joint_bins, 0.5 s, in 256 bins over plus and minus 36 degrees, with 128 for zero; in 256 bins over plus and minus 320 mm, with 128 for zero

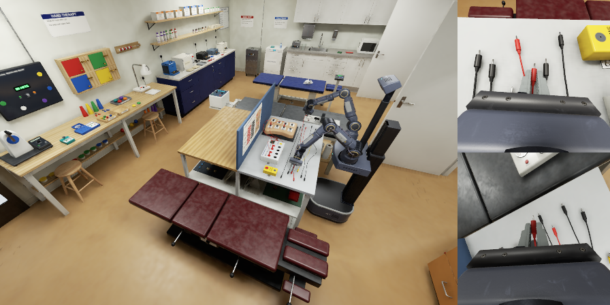R joints -4 32 -10 87 -50 64 -50, 524 -380 163, 5 -49 -87, -93 30 -22, 11. L joints -1 50 -26 96 -77 43 -46, 495 470 16, 8 71 -70, 99 -11 0, 11. Torso joints 522. Base. Camera 474 1802 1270, 34 -69 -64, -90 -43 -2

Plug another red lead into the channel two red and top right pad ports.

125 125 134 98 146 149 122 0 137 84 155 108 189 152 62 0 128 128 128 128
